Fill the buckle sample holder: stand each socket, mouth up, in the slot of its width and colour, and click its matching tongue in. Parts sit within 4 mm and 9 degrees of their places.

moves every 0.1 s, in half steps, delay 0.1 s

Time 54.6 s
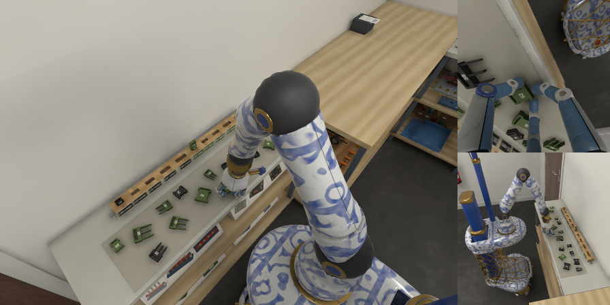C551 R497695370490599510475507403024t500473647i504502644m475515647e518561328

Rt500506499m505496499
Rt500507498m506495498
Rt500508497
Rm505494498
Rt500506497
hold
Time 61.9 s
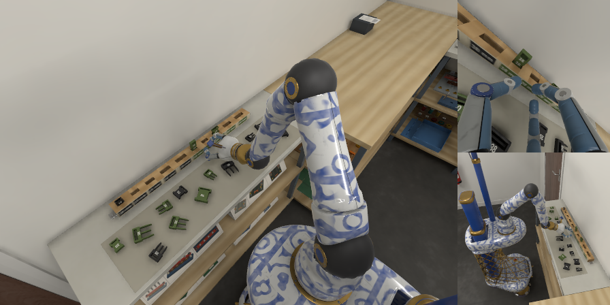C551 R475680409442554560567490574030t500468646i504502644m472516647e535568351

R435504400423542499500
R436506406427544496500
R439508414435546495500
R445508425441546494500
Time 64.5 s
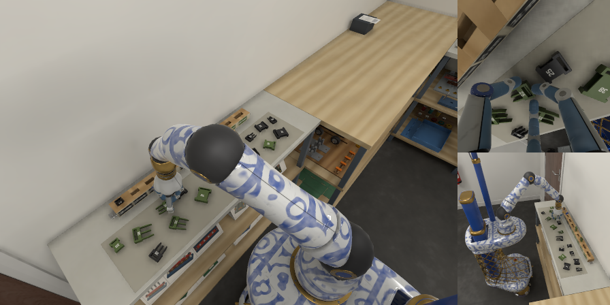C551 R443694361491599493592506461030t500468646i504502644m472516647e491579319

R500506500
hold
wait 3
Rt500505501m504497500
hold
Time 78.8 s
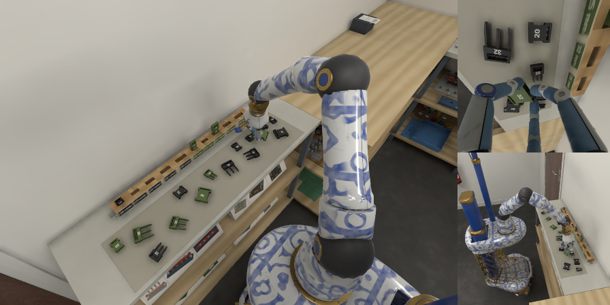C551 R517680435493593536487463592026t500472647i502501643m472518648e553569355

R461464524535510562500
R459468526532510566500
R458474528528510571500e554524525
R456478529523508576500e565548543
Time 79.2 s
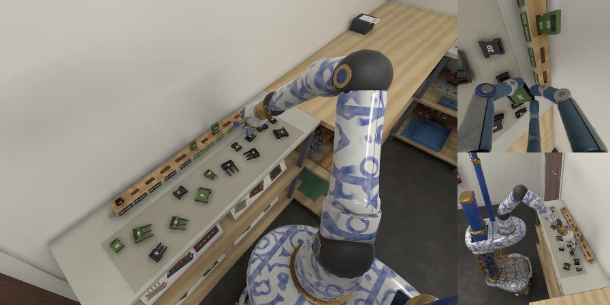C551 R509673440465574557511443582026t500472647i502501643m472518648e558568353

R454486531519504578500
R456496531517502576500
R460512530513500565500
R466526527507498549500
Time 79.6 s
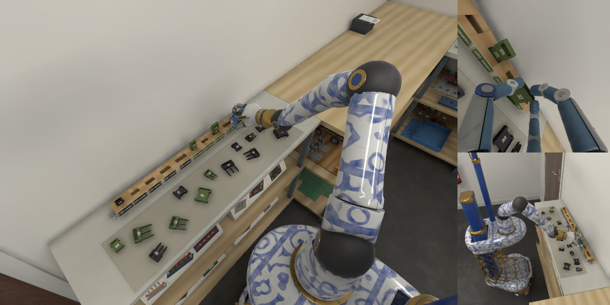C551 R499669447437538568545447572026t500472647i502501643m472518648e571581364

R475532522504498528500
R486528514502500512500
R495518505
hold
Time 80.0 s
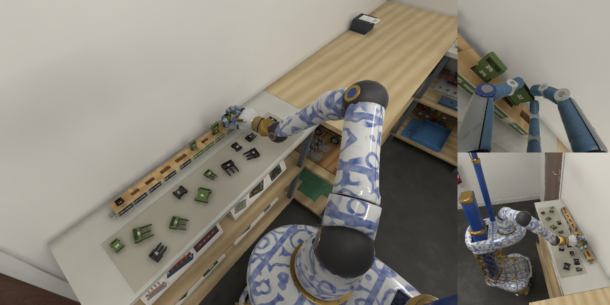C551 R494673451430521569556456570026t500472647i502501643m472518648e576598372

hold
hold
R498500502
R496502503501502496500
R496504503503502493500
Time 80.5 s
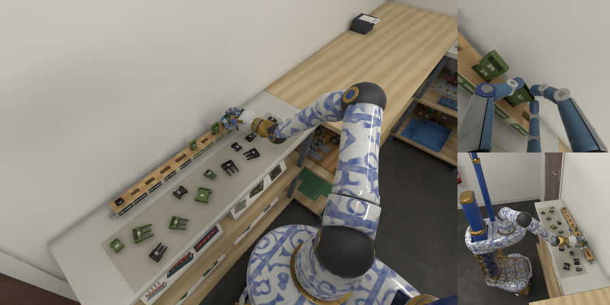C551 R493674452430521569556456570026t500472647i502501643m472518648e575598373

R496506501503502495500
R500506500
R502506502
R505504503
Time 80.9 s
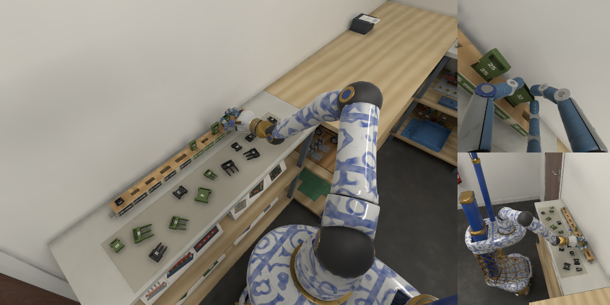C551 R493676452432521570556454569026t500472647i502501643m472518648e574598373

R503504504
R500506500
R498508498504500497500
R497508496505500493500
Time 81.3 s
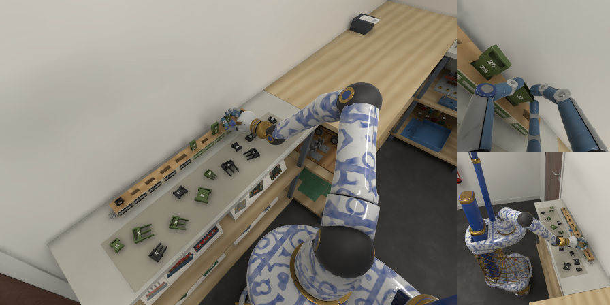C551 R493677452432521570556454569026t500472647i502501643m472518648e574600374

R497510494507500493500
R495510495505500493500
R495510497505500495500
R498508498
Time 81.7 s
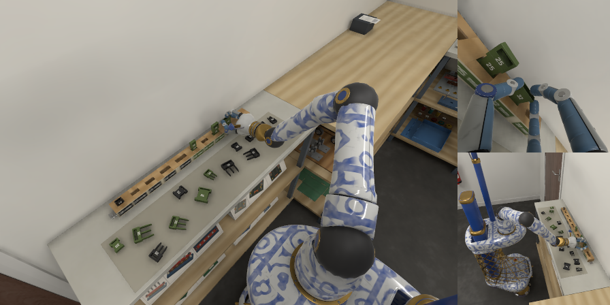C551 R493679451433522571553448567026t500472647i502501643m472518648e572600375

R500508500
hold
hold
Rt500494500m498501500
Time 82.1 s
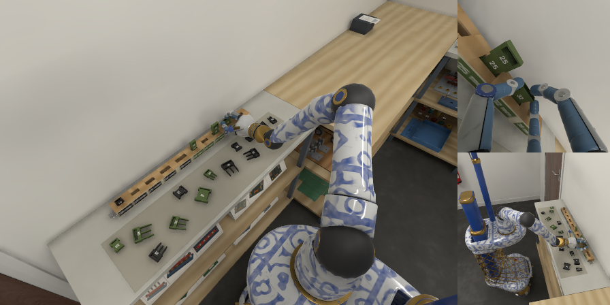C551 R493680451433521571553447566026t500473647i502501643m472518648e572601375

Rt500495500m497502500
Rt500495499m496502500
Rt500494500
Rt500496500m499499499
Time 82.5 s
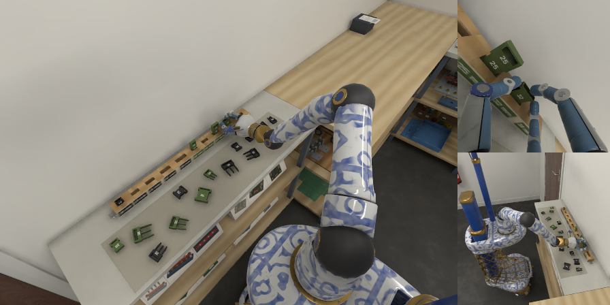C551 R492680451433521571553447566032t500467646i502501643m469520648e572601375

Rm501498499
hold
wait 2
R509494480496500499500
R518488455493498497500
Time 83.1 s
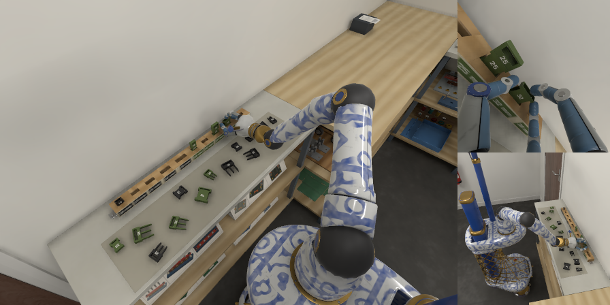C551 R493680450433522571553447567033t500464646i502501643m469518647e572600374

R513484423488492490500
R500488401481486479500
R480494386477482465500
R463498380475478453500
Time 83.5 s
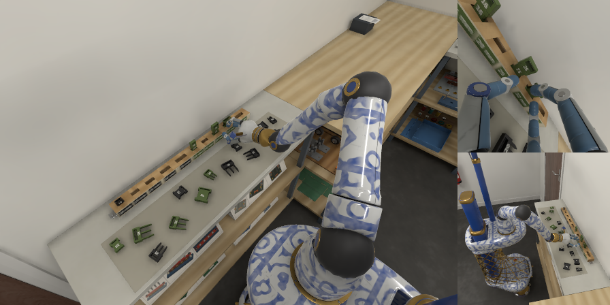C551 R493678431432540562540449576033t500464646i502501643m469518647e570584366

R450500380476474447500
R444500381478474445500
R439502385478476447500t500501500
R433504386478478449500
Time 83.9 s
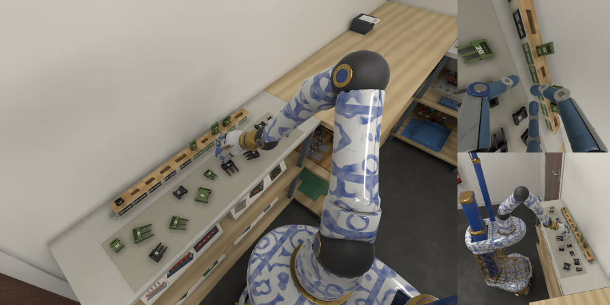C551 R482679405444572542506454588033t500464646i502501643m469518647e551566351

R429506389479480452500
R428506389479482454500
R426506391477484455500
R424508392478486457500e413508460
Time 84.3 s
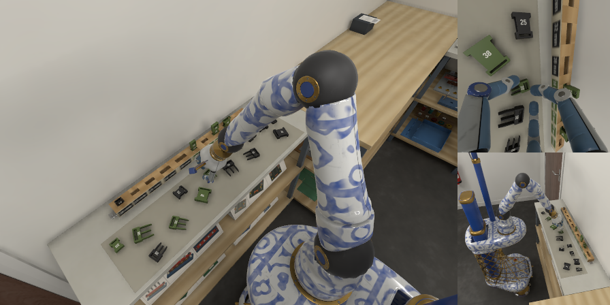C551 R469682385463589525484467593032t500465646i502501643m469518647e535561340

R422512392478488457500e416524478
R422514396477492455500
R423518398477494455500
R428520405482496458500
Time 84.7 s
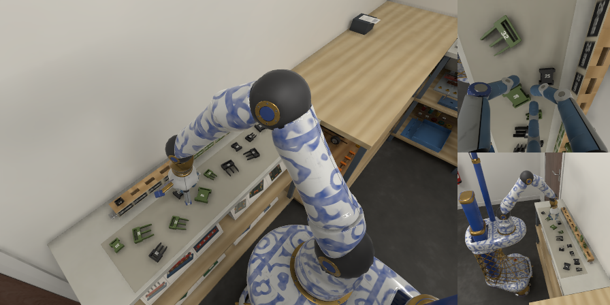C551 R452685359496600505469494595032t500465646i502501643m469518647e512568334

R442520419486498462500
R457522438490500469500
R472522460493500479500
R484520476496500488500
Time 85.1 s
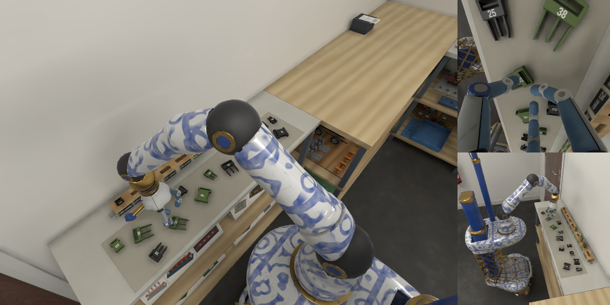C551 R443690345519598497468509594032t500465646i502501643m469518647e496580332

R494512489497500496500
hold
hold
hold
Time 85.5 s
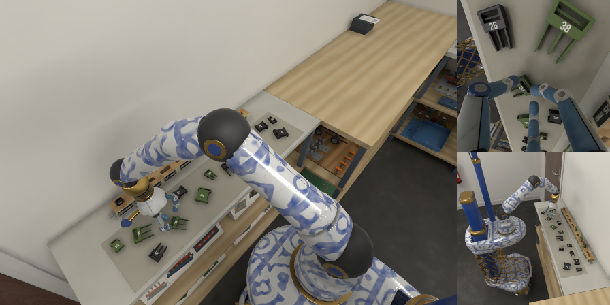C551 R442691343520598496469510594032t500465646i502501643m469518647e494582332

R502502500
R502506498
R503510495
R501510496
R502510500
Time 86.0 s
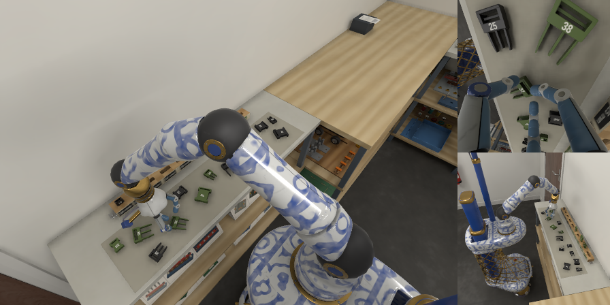C551 R442693343520598496469510594032t500465646i502501643m469518647e494582332

R500510500
R500512500
R498510500
R500506500
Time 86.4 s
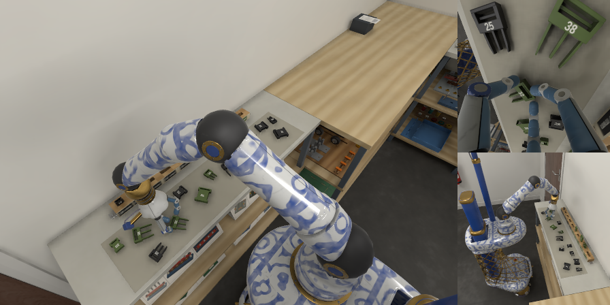C551 R442695343520598496469510594032t500465646i502501643m469518647e493584332

R500504500
hold
R500500500
hold
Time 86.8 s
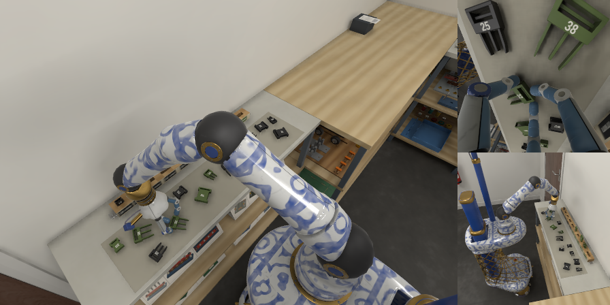C551 R442696343520598496469510594032t500465646i502501643m469518647e493584332

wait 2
Rt500505500m504498500
hold
Rt500505500m504498500
Rt500505500m504497500
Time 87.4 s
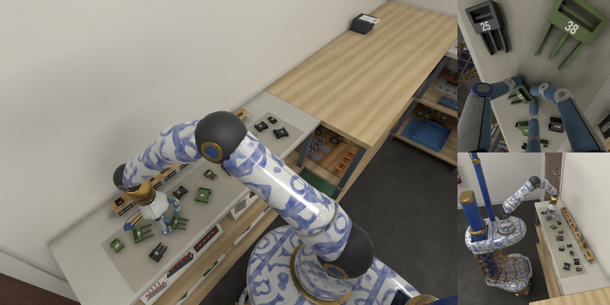C551 R442696343520598496469510594028t500469646i502501643m471517647e493584332

hold
Rt500505500m504496499
Rt500506500m505495499
Rt500506499m505494498
Rt500507498
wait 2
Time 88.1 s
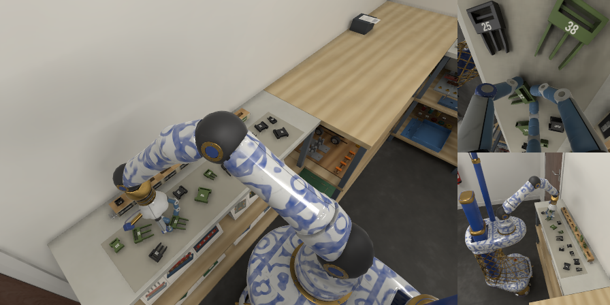C551 R442696343520598496469511594026t500471648i502501643m472517647e493584332

R506480511505502503500
R516460524509504509500
R535446549517508522500
R551444575525514533500
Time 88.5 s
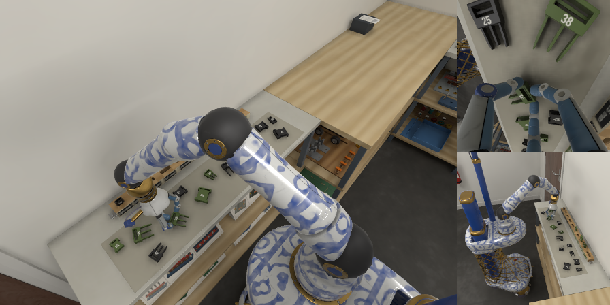C551 R444691346515599500470505595026t500472647i502501643m472517647e499576331

R564448594528520542500
R569454601529522546500
R572460605527524547500
R572464605525526547500
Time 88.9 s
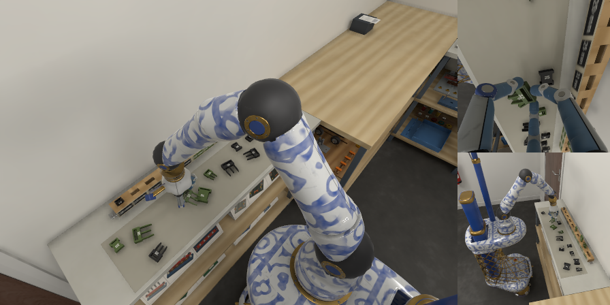C551 R457680367487597520487478597026t500472647i502501643m472517647e518560326

R572468609523528549500
R570472607521528548500
R569474611521526548500
R565476612523524545500e532506540
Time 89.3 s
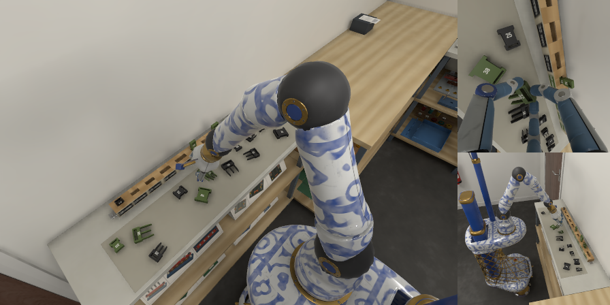C551 R471673390461583541517463591026t500472647i502501643m472517647e530557329

R563478614523522545500e521516549
R561480616525518545500
R558480619526514543500
R554482622528510540500
